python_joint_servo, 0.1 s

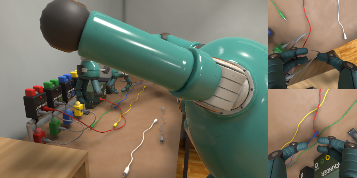R joints 110 83 -72 118 92 -89 19, 485 -257 90, 9 -8 -99, 73 68 1, 19, tips 0 -19 129, 12 18 130, -12 17 130. L joints 138 58 -89 107 109 -92 45, 469 106 161, 1 15 -99, -85 52 7, 19, tips 0 19 129, 12 -18 131, -12 -17 131. Torso joints 344. Base. Camera 147 709 414, 25 -92 -29, -97 -26 0
right.servo_j([1.924, 1.440, -1.265, 2.063, 1.601, -1.548, 0.327])
right.gripper.move(0.019)
right.move_thumb(0.000, -0.019, 0.129)
right.move_index(0.012, 0.018, 0.130)
right.move_middle(-0.012, 0.017, 0.130)
left.servo_j([2.414, 1.006, -1.562, 1.865, 1.900, -1.606, 0.780])
left.gripper.move(0.019)
left.move_thumb(0.000, 0.019, 0.129)
left.move_index(0.012, -0.018, 0.131)
left.move_middle(-0.012, -0.017, 0.131)
torso.move(0.344)
base.move(0.000, 0.000, 0.000)

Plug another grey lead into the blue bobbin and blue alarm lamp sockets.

right.servo_j([1.930, 1.445, -1.259, 2.102, 1.616, -1.574, 0.509])
right.move_thumb(0.000, -0.019, 0.130)
right.move_middle(-0.012, 0.018, 0.130)
left.servo_j([2.418, 1.003, -1.572, 1.921, 1.909, -1.581, 0.989])
